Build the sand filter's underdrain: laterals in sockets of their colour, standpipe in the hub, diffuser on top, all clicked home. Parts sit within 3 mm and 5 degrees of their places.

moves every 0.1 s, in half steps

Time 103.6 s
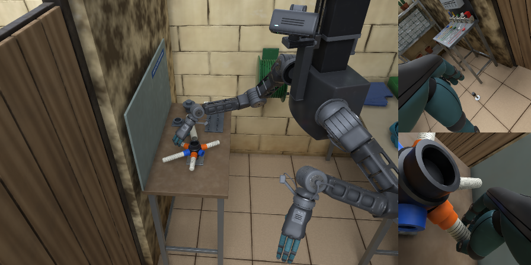C539 R461792594469593520445499417020t512530624i521564626m502565626r487561621e574739626 L562722386495600499544503590096t515512623i521394624m504394625r487393622e661706405

R498504500
R489502505
R491502505500498498500r501495498
hold
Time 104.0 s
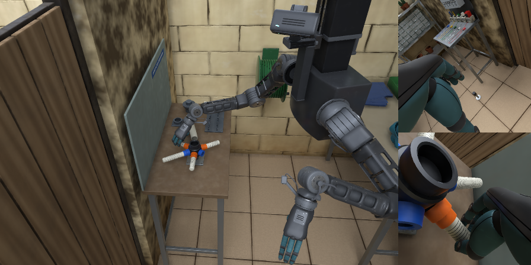C539 R460792594471594519446500416019t514530624i522564626m503564625r488560620e571738626 L563722386496600499544503590096t515512623i521394624m504394625r487393622e661706405

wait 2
Rt503528490i499484495m501492497r500498500
R496502502t499500500i500499500m500499500r500499500
R498502500t500498500i500502500m500502500r500502500
R502498500t500497500i500504500m499504500r500505500
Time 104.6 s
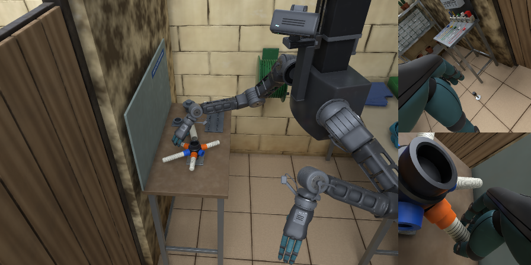C539 R460792594471594519446500416024t514526624i522565626m503565626r488561620e571738626 L562722386495600499544503590096t515512623i521394624m504394625r487393622e661706405

R510480501t500491499i500510499m500511499r500508500
R519458506500498504500i499511499r500511501
R536450533499490512500t500495500i499506500m501504500
R555454563498482518500t501502500i499498500m501497500r499503501
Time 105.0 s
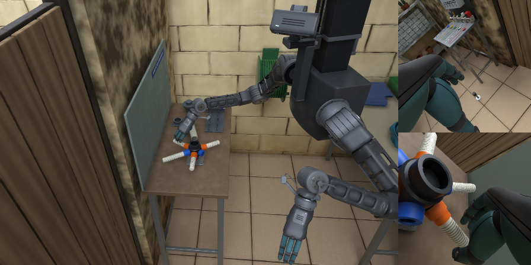C539 R465783598464592517451497413041t514519624i521575625m504574625r488572621e576737632 L562722385495600499544503590096t515512623i521394624m504394625r487393622e661706405

R566472590499478522500r499500500e588472575
R566492603501478524500e591468565
R566502607504480521500e586468553
R565504611506482517500e578472538
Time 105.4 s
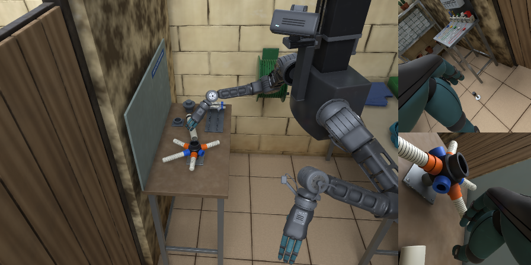C539 R479781620448584511467491406034t515522624i521571625m504571625r487571621e595730647 L563722386495600499544503590096t515512623i521394624m504394625r487393622e661706405

R565504611508482513500e570476524
R566504609511484509500
R564504606513486506500
R564504606514490500500
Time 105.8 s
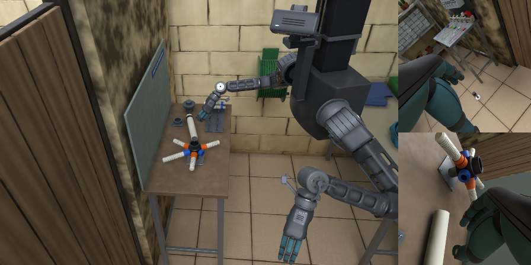C539 R493781643441580511478497402034t515522624i521571625m504571625r487571621e609725651 L563722386495600499544503590096t515512623i521394624m504394625r487393622e661706405

R562504604517492494500
R562506604519492492500
R562504604520494486500
R562506604520496480500
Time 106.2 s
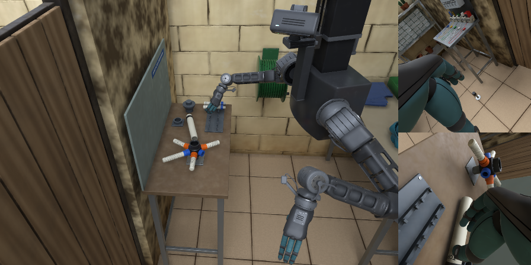C539 R507782666446582519484512402034t515522624i521571625m504571625r487571621e615719655 L563722386495600499544503590096t515512623i521394624m504394625r487393622e661706405

R560506606521498476500
R558508602521498474500
R549514595521500472500e482456530
R538522583517500474500
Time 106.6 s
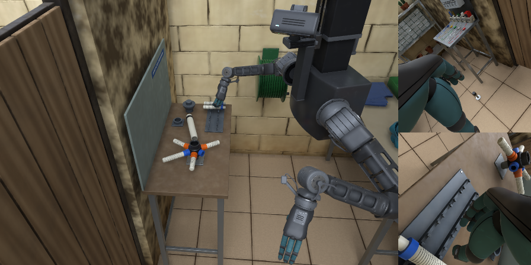C539 R519785688462587532489530405034t515522624i521571625m504571625r487571621e614710661 L563722386495600499544503590096t515512623i521394624m504394625r487393622e661706405

R519528559510500483500
R504530535505500491500
R498520514
R500506504
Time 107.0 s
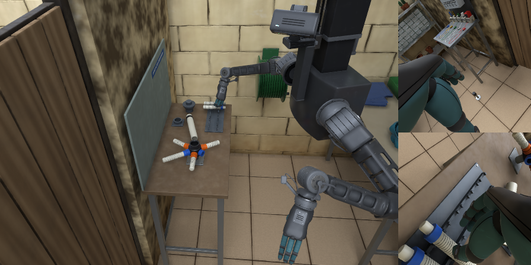C539 R520789695468588535491534406034t515522624i521571625m504571625r487571621e608709662 L562722386495600499544503590096t515512623i521394624m504394625r487393622e661706405

hold
hold
hold
hold
R491518507
